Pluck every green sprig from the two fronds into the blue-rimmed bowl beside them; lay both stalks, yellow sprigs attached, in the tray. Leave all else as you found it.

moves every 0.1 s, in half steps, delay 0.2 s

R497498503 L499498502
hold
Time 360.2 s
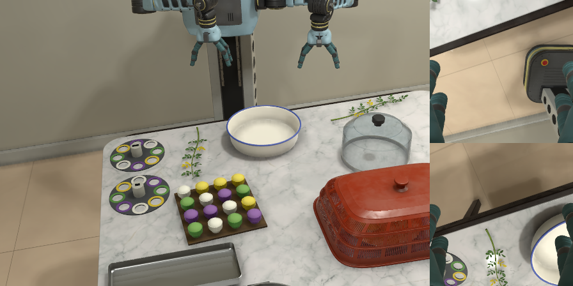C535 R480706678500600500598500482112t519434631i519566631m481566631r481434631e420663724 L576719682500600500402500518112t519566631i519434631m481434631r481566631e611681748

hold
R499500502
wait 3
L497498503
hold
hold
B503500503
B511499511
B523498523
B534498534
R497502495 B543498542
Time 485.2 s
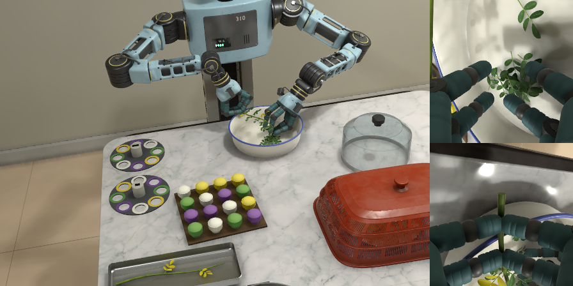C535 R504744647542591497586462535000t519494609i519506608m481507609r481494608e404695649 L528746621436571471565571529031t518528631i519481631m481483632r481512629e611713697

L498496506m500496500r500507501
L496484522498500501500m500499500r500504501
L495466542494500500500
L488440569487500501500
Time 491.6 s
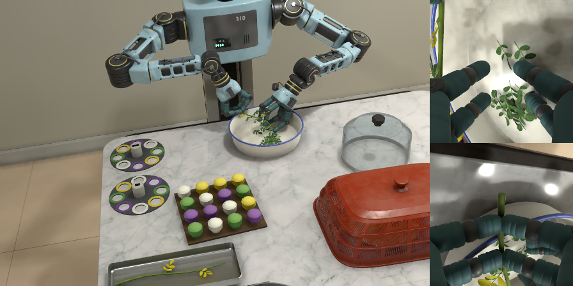C535 R504744647542591497586462535000t519494608i519506608m481507609r481494609e404695649 L525746630436571471565571529021t519519631i519481631m481481631r481533631e612714702

L524410504464488503500r500491500
L513406507451484504500
L493420511447482505500
L473452501453486504500
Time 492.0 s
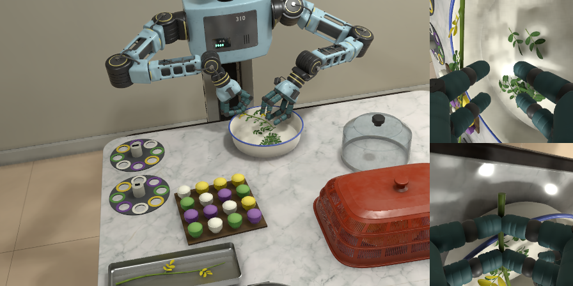C535 R504744647542591497586462535000t519494608i519506608m481507609r481494609e404695649 L528737630436566461563574523021t518519631i519481631m481481631r481522631e616710706

Ri500490493 L459490483470492503500
L458516470485496502500
L465526468
L476520479
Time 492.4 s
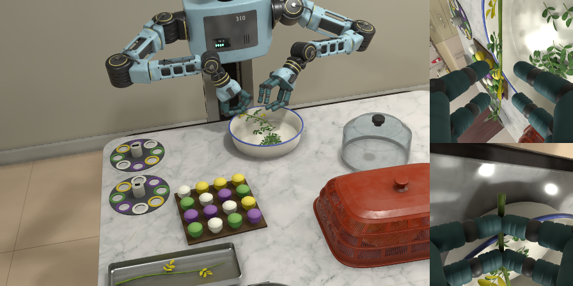C535 R504744647542591497586462535000t519494608i519506608m481507609r481494609e404695649 L525727629439552440560580508021t518519631i519481631m481481631r481519631e617709710

L488510491500500500500
L496504499
hold
hold
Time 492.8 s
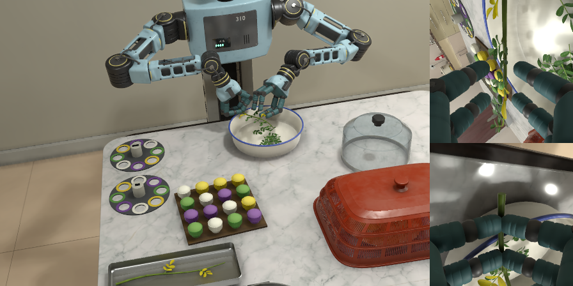C535 R504744647542591497586462535000t519494608i519506608m481507609r481494609e404695649 L520730625439550438560580506021t518519631i519481631m481481631r481519631e613715705

Lt500493500i500505500m500504501r500505500
Lt500494501
Lt500493501i500505500r500505500
Lt500494500i500505500m500505500r500506500
Li500506499m500506499r500506500
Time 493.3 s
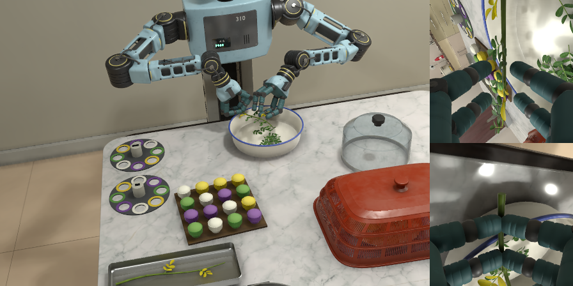C535 R504744647542591497586462535000t519494608i519506608m481507609r481494609e404695649 L520730625439550438560580507014t518514631i519484631m481483632r481522631e613715705

Li500506499r500506500
Li500505499r500506500
Lt500499499
Lt501498499i500504499
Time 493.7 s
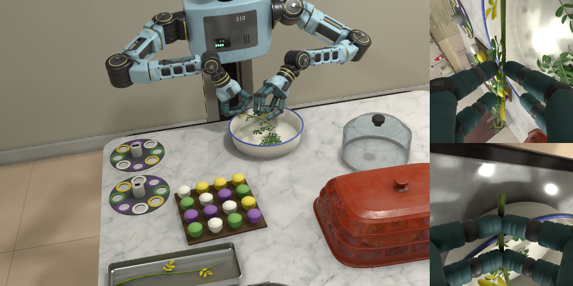C535 R504744647542591497586462535000t519494608i519506608m481507609r481494609e404695649 L520730625439550438560580507002t518509632i519490631m481489631r481528631e613715705

Lt501497498i500506498
Lt501496498i500508497
Li500508496
Lt500495499
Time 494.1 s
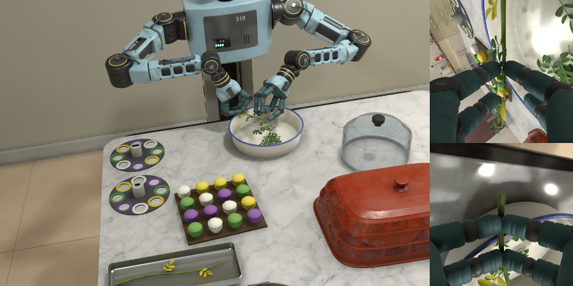C535 R504744647542591497586462535000t519494608i519506608m481507609r481494609e404695649 L520730625439550438560580507000t519509631i519492631m481490631r481532631e613715705

L499498502502500501500t499495499
L499496502510496509500
L498494499520490518500
L498492499528486526500
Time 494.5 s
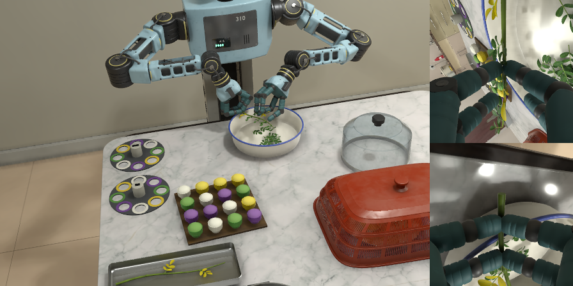C535 R504744647542591497586462535000t519494608i519506608m481507609r481494609e404695649 L520730625439550439559580507000t519508631i519493630m481490631r481532631e613715705

L498492499533484531500
L498492499535484532500
L498492499533484531500
L498488501525488523500
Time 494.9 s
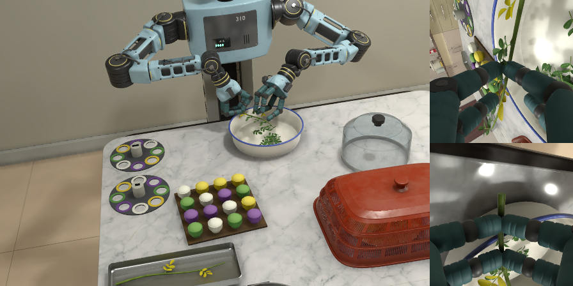C535 R504744647542591497586462535000t519494609i519506608m481507609r481494609e404695649 L520729624437551442548585523000t518508632i519493630m481490631r481532631e613716705

L498486506517492515500
L507480512
L519476522
L535474534501502498500
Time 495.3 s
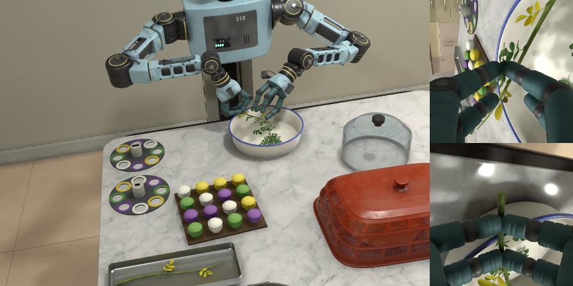C535 R504744647542591497586462535000t519494609i519506608m481507609r481494609e404695649 L520728625434551445532586540000t518508632i519493630m481490631r481532631e612716704

L544480538502508494500
L541512523503526480500
L532550502506542469500
L512584485507548465500
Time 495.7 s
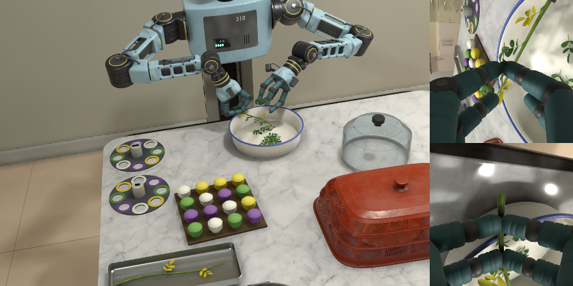C535 R504744647542591497586462535000t519494609i519506608m481507609r481494609e404695649 L525724629433552446532585541000t518508632i519493630m481490631r481532631e617711710

L497600481507542467500
L486594484504530476500
L482574489502518484500
L487544495
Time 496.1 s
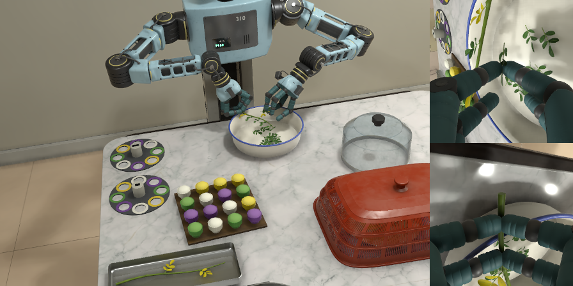C535 R504744647542591497586462535000t519494609i519506608m481507609r481494609e404695649 L528736629433565465556576533000t518508631i519493630m481490631r481532631e615712705

L492520498
L498506501501500498500
L499500502501500498500
Lt500500499i500501500
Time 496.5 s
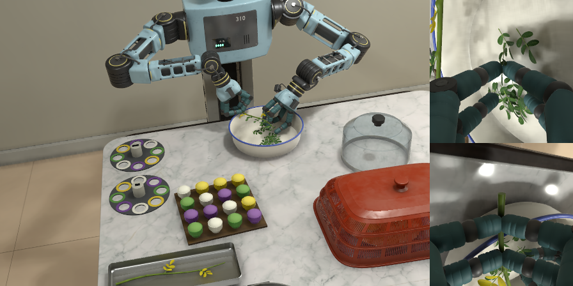C535 R504744647542591497586462535000t519494609i519506608m481507609r481494609e404695649 L526746627435570471564571529000t518508631i519493630m481490631r481532631e611716701

Lr500502500
Li500502499r500503499
Lt501498499i500504498r500504499
Lt501497499i500505498
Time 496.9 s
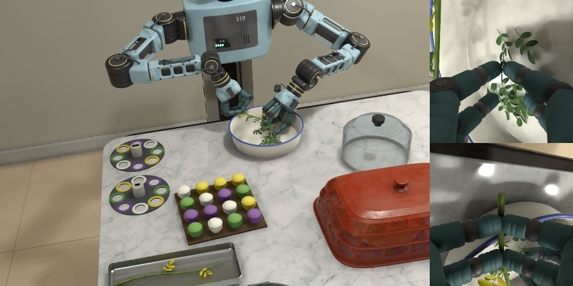C535 R504744647542591497586462535000t519494609i519506608m481507609r481494609e404695649 L526746627436571471565571529001t518509631i519492631m481490631r481532631e611716701

Lt501496499i500506498r500504500
hold
hold
hold
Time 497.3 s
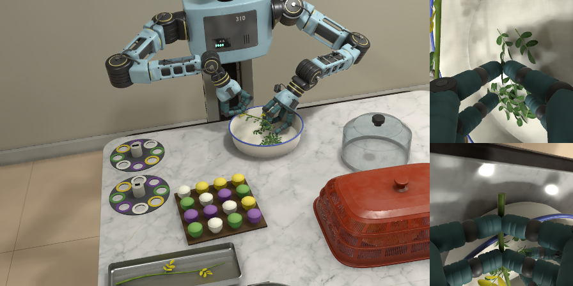C535 R504744647542591497586462535000t519494609i519506608m481507609r481494609e404695649 L526746627436571471565571529000t519509631i519493630m481490631r481533630e611716701

hold
hold
hold
hold
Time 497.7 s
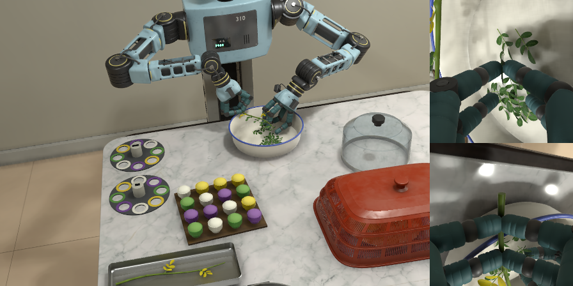C535 R504744647542591497586462535000t519494609i519506608m481507609r481494609e404695649 L526746627436571471565571529000t519509631i519493631m481490631r481534630e611715701

hold
hold
hold
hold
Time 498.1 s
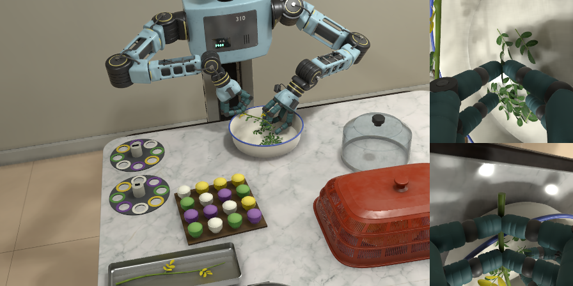C535 R504744647542591497586462535000t519494609i519506608m481507609r481494609e404695649 L526746627436571471565571529000t519509631i519493631m481490631r481534630e611715701

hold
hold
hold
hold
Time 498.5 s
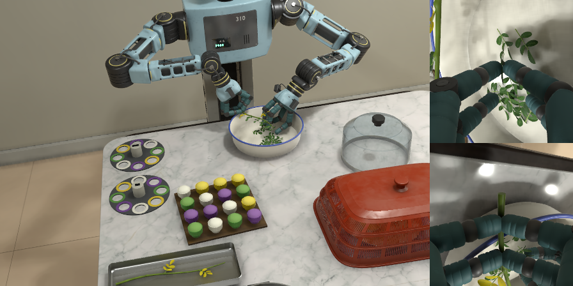C535 R504744647542591497586462535000t519494609i519506608m481507609r481494609e404695649 L526746627436571471565571529000t519509631i519493631m481490631r481534630e611715701

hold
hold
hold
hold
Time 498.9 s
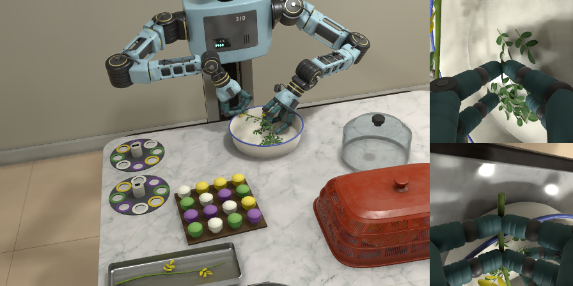C535 R504744647542591497586462535000t519494609i519506608m481507609r481494609e404695649 L526746627436571471565571529000t519509631i519493631m481490631r481534630e611715701

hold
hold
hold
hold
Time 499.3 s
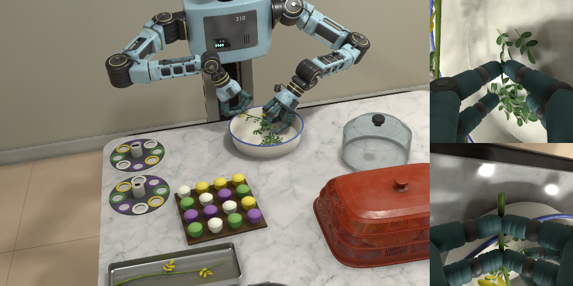C535 R504744647542591497586462535000t519494609i519506608m481507609r481494609e404695649 L526746627436571471565571529000t519509631i519493631m481490631r481534630e611715701

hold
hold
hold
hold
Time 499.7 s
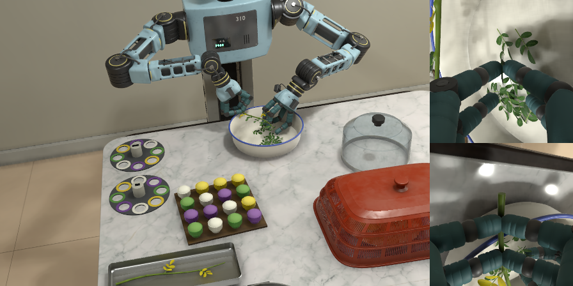C535 R504744647542591497586462535000t519494609i519506608m481507609r481494609e404695649 L526746627436571471565571529000t519509631i519493631m481490631r481534630e611715701

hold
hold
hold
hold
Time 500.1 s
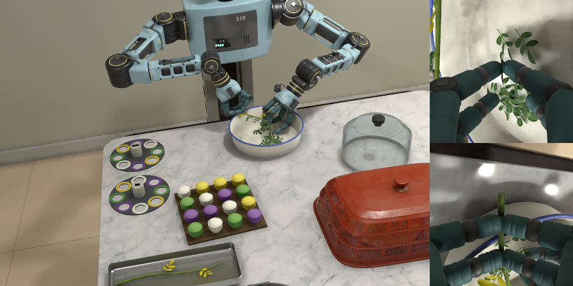C535 R504744647542591497586462535000t519494609i519506608m481507609r481494609e404695649 L526746627436571471565571529000t519509631i519493631m481490631r481534630e611715701

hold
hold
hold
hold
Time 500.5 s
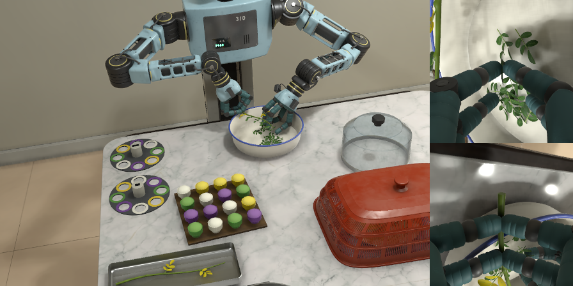C535 R504744647542591497586462535000t519494609i519506608m481507609r481494609e404695649 L526746627436571471565571529000t519509631i519493631m481490631r481534630e611715701

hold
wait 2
Lt499500500i500501500r500499501
L501498498500502500500t499500500i500501500r500499500
L511480488495508503500t500502500i500498500m500498500r500502500
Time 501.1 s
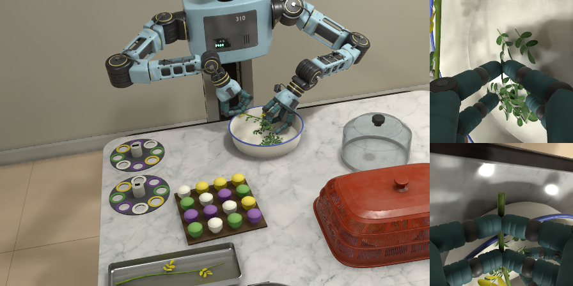C535 R504744647542591497586462535000t519494609i519506608m481507609r481494609e404695649 L526746627436571471565571529000t519509631i519493631m481490631r481534630e611715701

L526460472490516508500t501504500i500496500m500495500r500505500
L545432446482526514500t500510500i500489500m500491500r500506500
L553412423476538519500r500501500
L548404397471546523500r500497500
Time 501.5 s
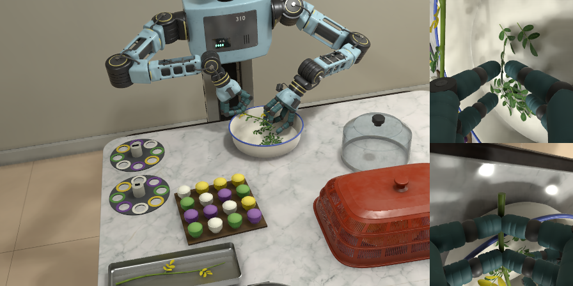C535 R504744647542591497586462535000t519494609i519506608m481507609r481494609e404695649 L528743625433569472565572525004t519511631i519491631m481488631r481535630e611715700

L535408383466552526500t500501500r500493501
L519422381466552526500r500491501
L502442391469546523500r500490500
L477478424477532517500r500490500
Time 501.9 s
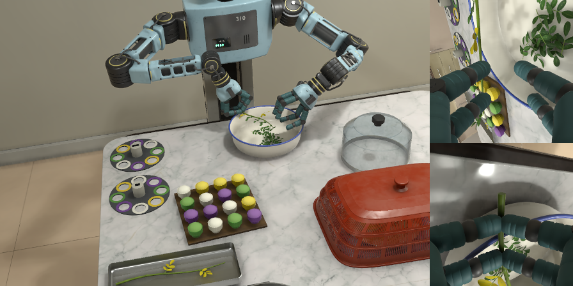C535 R504744647542591497586462535000t519494609i519506608m481507609r481494609e404695649 L536728609419556481558582498021t519519632i519482631m481481631r481534631e606714690

L456512455485518509500r500490500
L453530481
L462530494
L478520498
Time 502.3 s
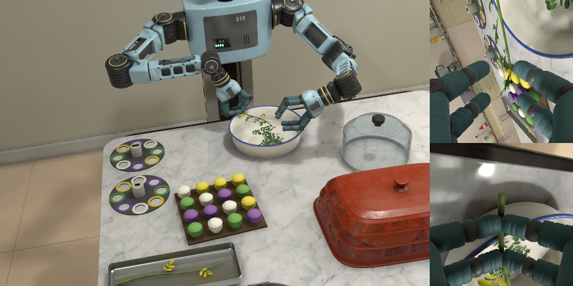C535 R504744647542591497586462535000t519494609i519506608m481507609r481494609e404695649 L534722594410544494544586473021t519519631i519481631m481481631r481523631e591710673

hold
hold
hold
hold
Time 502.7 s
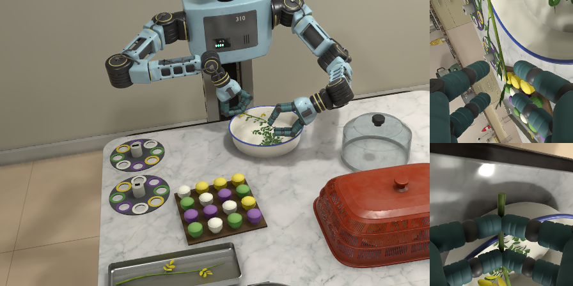C535 R504744647542591497586462535000t519494609i519506608m481507609r481494609e404695649 L529726593410544494544585472021t519519631i519481631m481481631r481519631e588712672

L499500504500498500500
L498500506
Ri500491494 L498500506498498499500
hold
hold
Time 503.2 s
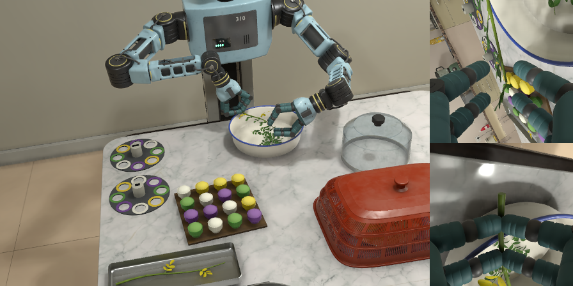C535 R504744647542591497586462535000t519494609i519506608m481507609r481494609e404695649 L529726594411544493544585473021t519519631i519481631m481481631r481519631e588712673

hold
L499498502
Lt500505500i500505500m500505500r500495500
Lt500510500i500504501m500504501r500496500
Lt500510500r500496500
Lt500510500i500505500m500504501r500495500
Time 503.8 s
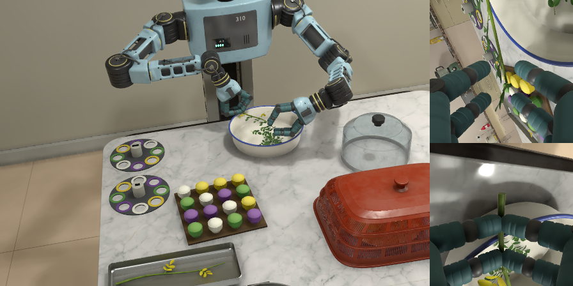C535 R504744647542591497586462535000t519494609i519506608m481507609r481494609e404695649 L529726594411544492545585472022t519522632i519483631m481483631r481517631e589713673

Lt500510500i500506500m500505500r500495500
Li500505499m500506499r500495499
Lm500505499r500494499
hold
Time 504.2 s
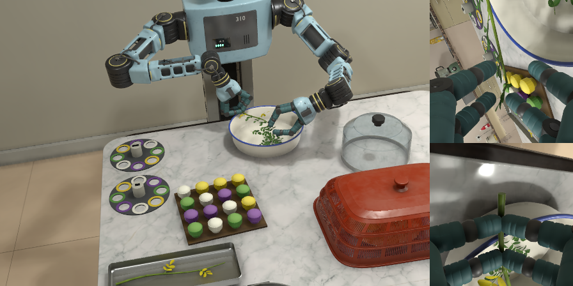C535 R504744647542591497586462535000t519494609i519506608m481507609r481494609e404695649 L529726594411544492545585472030t519536632i519489632m481488632r481511631e589713673

hold
Lm500503500r500496499
Lm500504499r500494498
Lm500505498r500492497
Lm500506497r500492496
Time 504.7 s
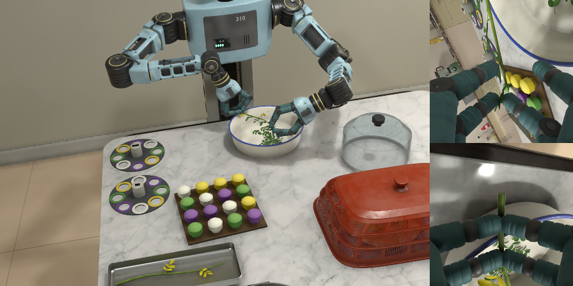C535 R504744647542591497586462535000t519494609i519506609m481507609r481494609e404695649 L529726594411544492545585472030t519537632i519490631m481490632r481508631e589713673

Lm500507497
hold
L499498504496502499500
L499496504484508498500
L497494505472514497500
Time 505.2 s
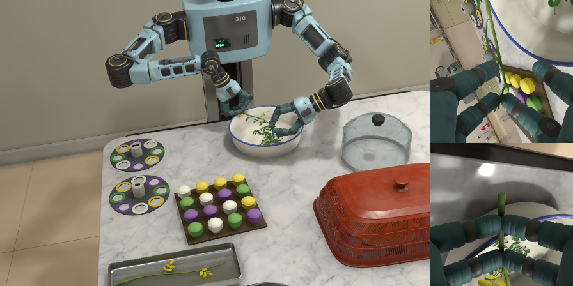C535 R504744647542591497586462535000t519494609i519506609m481507609r481494609e404695649 L529726594411544492545585472030t519537632i519490631m481491631r481507630e589713673

L497492505462520496500e502496501
L494492507457522497500
L497492505455522497500
L497490505458520495500
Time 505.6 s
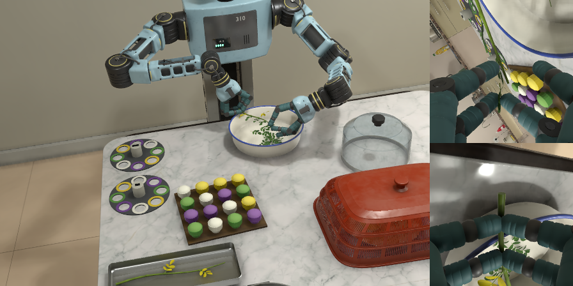C535 R504744647542591497586462535000t519494609i519506609m481507609r481494609e404695649 L528725594411545493542576451030t519537632i519490631m481492631r481506630e589712673

L497486505470516496500
L501482504482510497500
L514478504492504500500
L531472506
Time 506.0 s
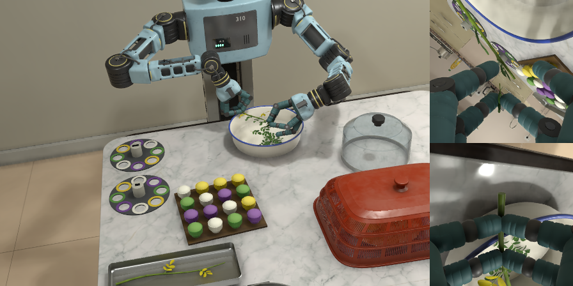C535 R504744647542591497586462535000t519494609i519506609m481507609r481494609e404695649 L528723595411545493538564434030t519537632i519490631m481492631r481506630e589713673

L549462509500498500500
L557464519509492498500
L542488538522476495500
L520520557537460493500e566518571
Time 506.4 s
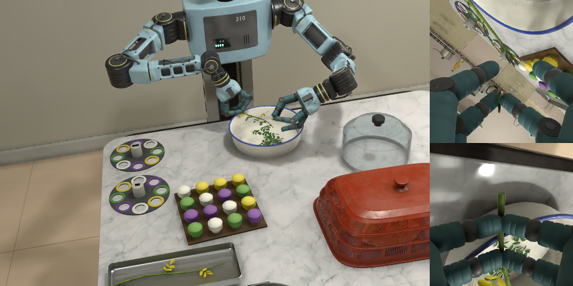C535 R504744647542591497586462535000t519494609i519506609m481507609r481494609e404695649 L533718596411545492538563432030t519537632i519490631m481492631r481506630e591711674

L500546572550446492500
L489560582556438490500
L481568586560436491500
L476574583558436491500
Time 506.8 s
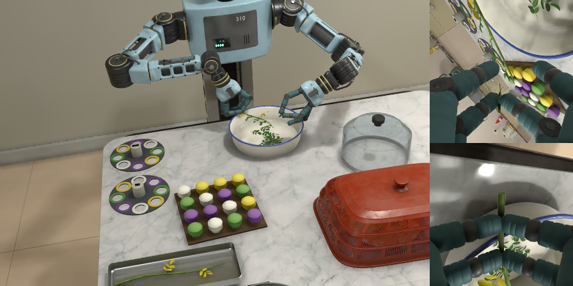C535 R504744647542591497586462535000t519494609i519506609m481507609r481494609e404695649 L537722605417552481555573459030t519537632i519490631m481492631r481506630e602713684

L470584569554442491500
L463588552548450492500
L464580534536462495500
L470562521526472496500
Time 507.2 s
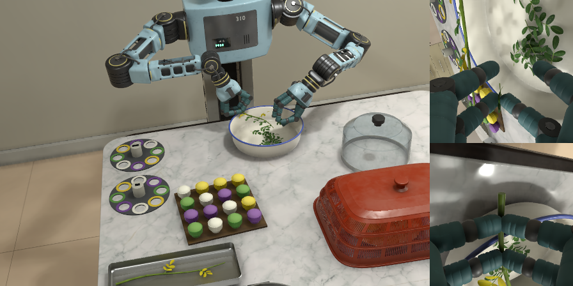C535 R504744647542591497586462535000t519494609i519506609m481507609r481494609e404695649 L533735618429565472566575508030t519537632i519490631m481492631r481506630e611713697

L481536509
hold
hold
L499500502
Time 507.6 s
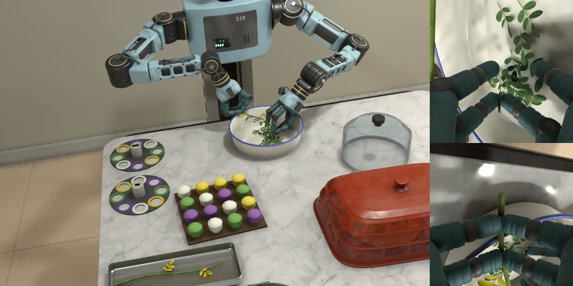C535 R504744647542591497586462535000t519494609i519506609m481507609r481494609e404695649 L529745621435570471564571529030t519537632i519490631m481492631r481506630e610716698

hold
hold
R499496502 Lm500501500r500500501
R498488501500502500500 Lm500501500r500500501
R499464496501512498500i500490493 Li500499500m500499500r500500499
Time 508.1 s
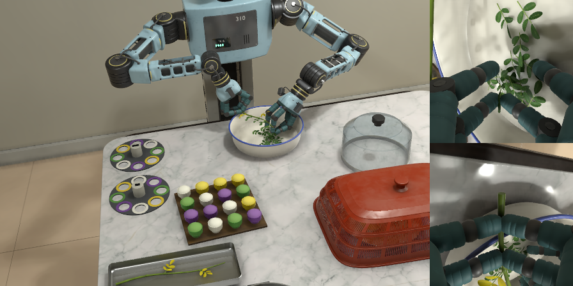C535 R504744647542591497586462535000t519494609i519506609m481507609r481494609e404695649 L529746621435570471564571529030t519537632i519490631m481492631r481506630e610716698

R499440489501526496500 Lt500503500i500497500m500498500r500502499
R501420480500552494500 Lt500499500
R502414469500574492500e509460490 L499498502t500496500
R505414464498588491500e525456482 L501492502t500493500i500489500m500490500r500511501
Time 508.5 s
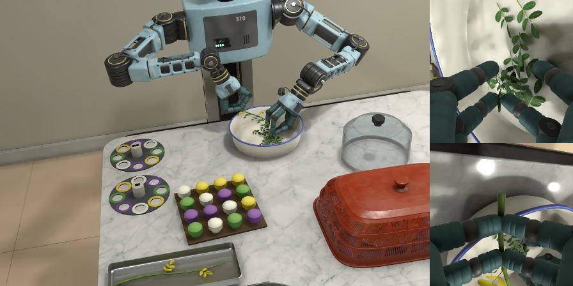C535 R504739646542591495587461529000t519494609i519506609m481506609r481494609e404693648 L529746621435570471564571529032t519538632i519490631m481490632r481508630e610716698

R506420460496594491500e543452476 L503484503t500492500i500486500m500485500r500516501
R506434460495596495500 L505478503t500492500
R507448458497598497500 L505474503m500492499r500509500
R509468459499598502500 L505474505
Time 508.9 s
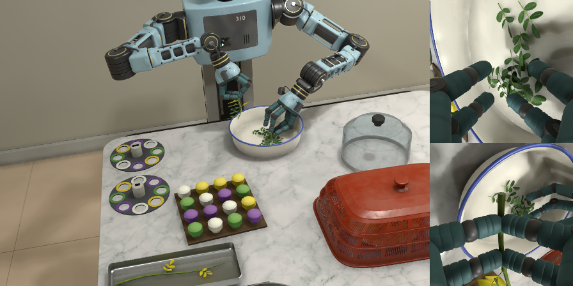C535 R504725639539589475589457487000t519494609i519506609m481506609r481494609e408686646 L529745621435570471564571529035t519532632i519481631m481482632r481517631e610716698

R509484459503596505500 L505472505
R509494459508596508500e596470480 L506466508502502501500
R508498461513594512500e587442490 L508460508502504501500
R508498461520592511500e583430499 L506456510502506501500
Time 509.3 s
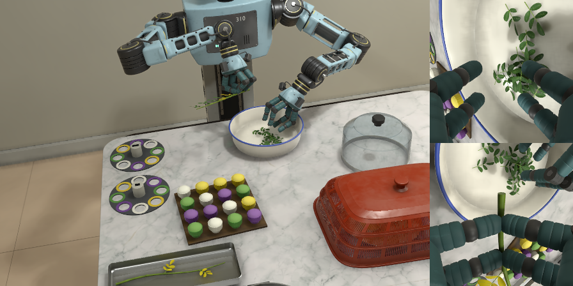C535 R505718631518589457568458440000t519494609i519506609m481506609r481494609e421680641 L530740622435570471564571529036t519527632i519474631m481475631r481526631e611714698

R506498460526590511500e575436505 L505456512502506501500
R504498460533590507500e566454507 L503458513503508503500
R504496460539588502500e561476506 L502460515505512503500
R502496459544584497500e547502502 L497466520507518506500
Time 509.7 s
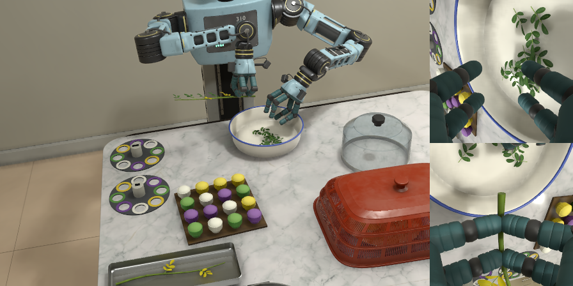C535 R506718624489593466527470408000t519494609i519506609m481506609r481494609e436670640 L532733623434571473565571528036t519526632i519474631m481474631r481526631e612711698

R502498461545582493500e537520499 L492470523509524506500
R500500461545582487500 L489474526509528506500
R498500462544582483500 L489474526510528509500
R498500462541584478500 L490474529510528509500
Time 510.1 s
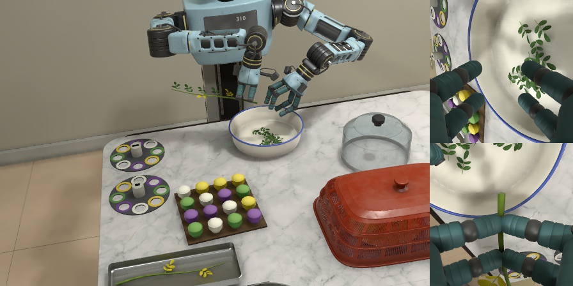C535 R507718618479598500476495403000t519494609i519506609m481506609r481494609e445669640 L532727626430570482565572524036t519526632i519474631m481474631r481526631e612710697

R496504462536584474500 L488474530510530509500
R496514462527588474500 L488476530510532511500
R496524462523590475500 L486478529512532511500
R496542462516592479500e433538497 L486478529512530511500
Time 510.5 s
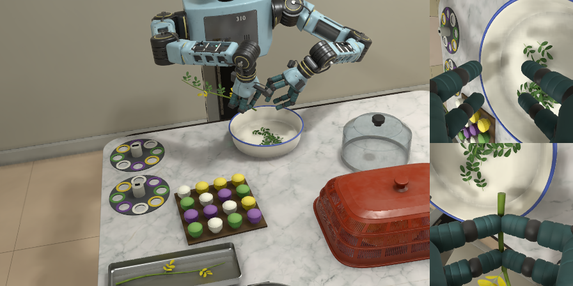C535 R507718612499595532434523429000t519494609i519506609m481506609r481494609e446675639 L530723631425566499565574518036t519526632i519474631m481474631r481526631e610710694

R498558462510592486500e430536500 L488478530512530511500e484500475
R500572461503594495500 L488480528510528511500
R502578461501592504500 L492482523508524510500
R502570468500578508500 L491488520506520508500
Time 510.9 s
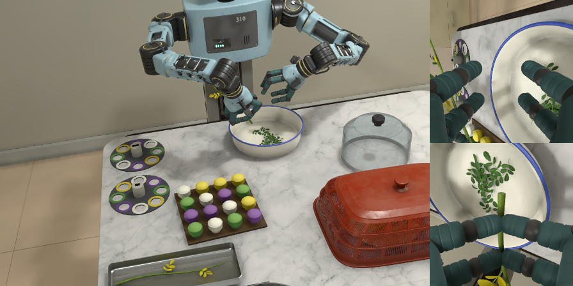C535 R508725605529589534411538476000t519494609i519506609m481506609r481494609e436681638 L528719637422561517563577511036t519526632i519474631m481474631r481526631e607711690

R502556476501560511500 L493490517506516508500
R499534487500536508500 L493490517506516508500
R499516496 L493488517504514507500
L495492511503510505500
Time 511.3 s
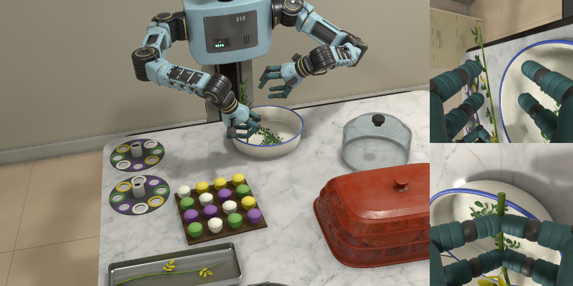C535 R509737598539590518409535521000t519494609i519506609m481506609r481494609e429686639 L527716640422556530560580506036t519526632i519474631m481474631r481526631e605711687

L496496507
hold
hold
R501508498 L501508498t500494499i500505500m500505500r500495500
